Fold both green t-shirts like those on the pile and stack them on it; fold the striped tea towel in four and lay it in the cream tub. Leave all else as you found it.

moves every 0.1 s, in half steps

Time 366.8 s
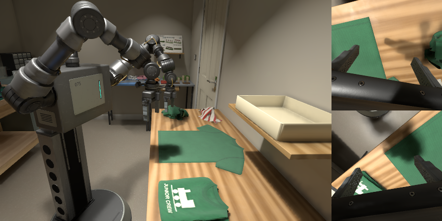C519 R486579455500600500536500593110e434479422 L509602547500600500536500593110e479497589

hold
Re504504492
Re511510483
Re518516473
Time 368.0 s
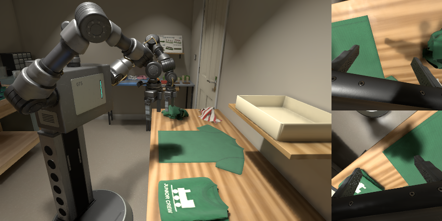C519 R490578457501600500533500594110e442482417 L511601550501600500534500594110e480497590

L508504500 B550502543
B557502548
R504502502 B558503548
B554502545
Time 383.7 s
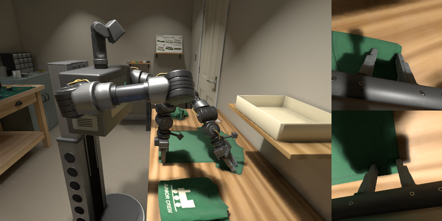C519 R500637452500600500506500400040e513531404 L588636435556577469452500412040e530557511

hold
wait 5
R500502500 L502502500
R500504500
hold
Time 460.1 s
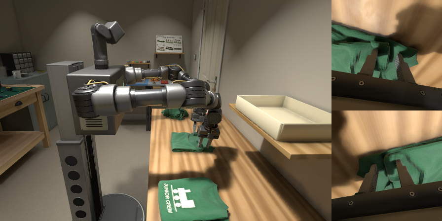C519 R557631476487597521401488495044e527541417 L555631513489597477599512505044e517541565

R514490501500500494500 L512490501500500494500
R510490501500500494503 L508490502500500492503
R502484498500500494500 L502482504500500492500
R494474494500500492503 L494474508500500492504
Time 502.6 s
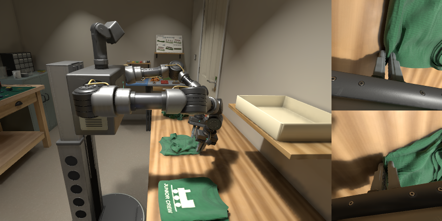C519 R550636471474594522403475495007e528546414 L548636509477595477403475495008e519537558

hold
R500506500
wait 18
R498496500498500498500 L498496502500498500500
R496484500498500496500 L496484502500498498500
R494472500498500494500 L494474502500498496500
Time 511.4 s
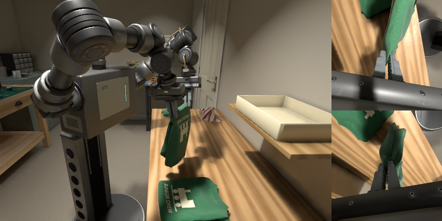C519 R510563415521597514411514543006e457492357 L527563449502597474411513543007e528486529

B500500427
R500500502 B500500434
B500500442
L500498502 B500500452
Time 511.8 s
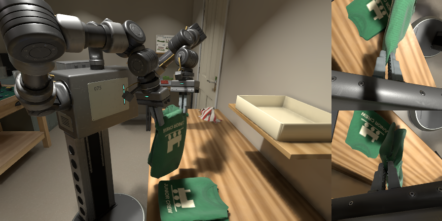C519 R496563396524597509422514561006e434492350 L519563425497597474421513560007e537486506

B500500463
R502498504 L502498504 B500500475
L502500504 B500500488
R504498504 L502500506
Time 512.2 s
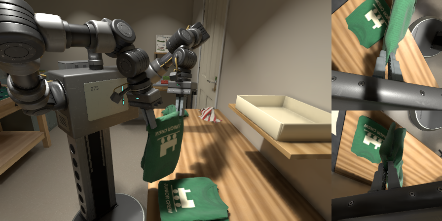C519 R491563391524597508426514566006e424492349 L516562419495597475425513565007e539486496

L502500504
hold
R498500500
hold
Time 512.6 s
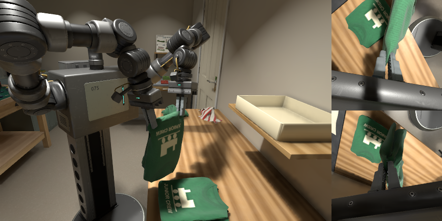C519 R491563391524597507426514566006e425492349 L517562419495597474425513565007e539486497

hold
hold
hold
hold
R517498489498494498500 L510498497500494498500
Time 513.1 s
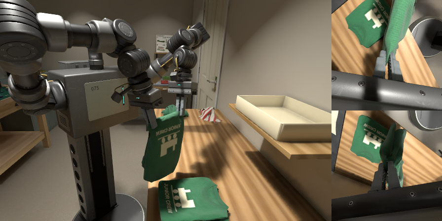C519 R491563391524597507426514565006e425492349 L517563419495597474425513565007e539486497

R535496480496488496500 L523496491498488498500
R550496473496482496500 L531494490498482498500
R554496473496482496500 L533496490498482498500
R554496473494482496500 L533496490498482496500
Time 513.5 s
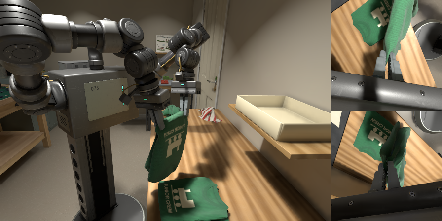C519 R499562387526596508420516558006e428493350 L521562418499596473420515558007e539486496

R551494475494482494500 L531496488498482496500
R550494475494482494500 L529494488498480496500
R551494475496482496500 L529494490498480496500
R551496475494482496500 L531496490498482496500
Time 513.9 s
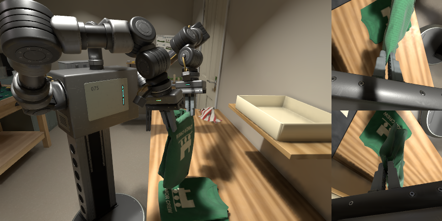C519 R509561382528596508414521547006e432494353 L527561415504596473413517547007e539486495

R553496479494482496500 L531498490498482498500
R553496479494482494500 L531498490498482498500
R553496479496482494500e527500526 L529496488498482496500
R551498479496482494500 L529496488498482496500
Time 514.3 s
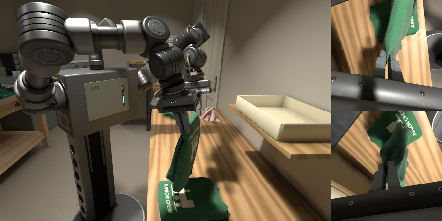C519 R519560378529595509410524536006e437494357 L533561413509596472409519536007e538486493

R551498479494482494500 L529498488498482496500
R553498481494482494500 L529500490498480498500
R555498481496482492500 L531500490498480498500
R555500483496482492500 L531498490500480496500
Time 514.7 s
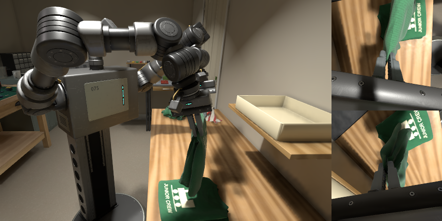C519 R529560374532594510407528524006e443495362 L538560411514595473405521525007e538486491

R555500483496480492500 L531498488500480496500
R555498485496480492500 L527498485500480496500
R555498485497480490500 L529500488498478496500
R557500487499482490500 L529500490498480496500e489496481
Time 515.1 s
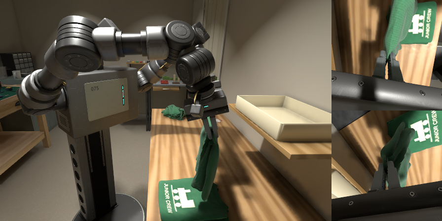C519 R538560372534593512406533513006e450499368 L543560409519595475404523514007e537487487

R557500485498482492500 L529500490498480498500
R557500485498480492500 L529498488500480498500
R557498487497480490500 L529498490500478498500
R557500489497480490500 L529498488500480496500
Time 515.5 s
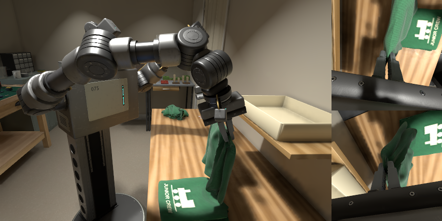C519 R548560369537591516407538501006e459505376 L549560407523595477403524501007e535486483

R555498489496482492500 L525498489498480496500
R536498494498488494500 L516500493
hold
hold
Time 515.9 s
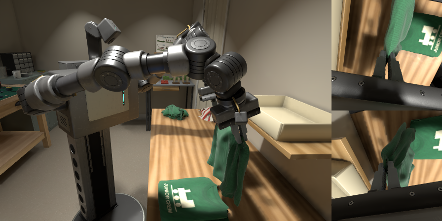C519 R557560367540590518410542491006e465514383 L553560405527594480404526491007e535487480

hold
hold
hold
hold
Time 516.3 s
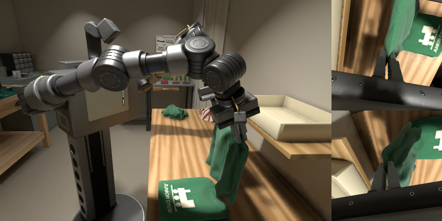C519 R557560367540590518410542492006e465514383 L553560405527594479404526491007e535487481

R500500500498498500500
hold
hold
hold
